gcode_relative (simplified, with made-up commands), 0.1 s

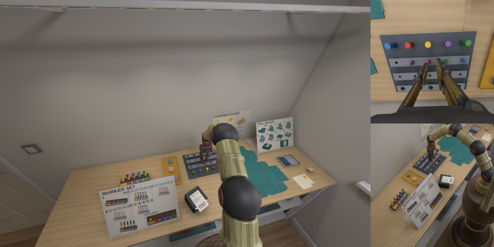R 676 -245 84, 1 1 -100, 12 99 1, 23. Base. Camera 62 156 1016, 75 -28 -60, -35 -94 0

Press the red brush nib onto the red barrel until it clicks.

G91 G1 X-0.4 Y-2.5 Z-0.5
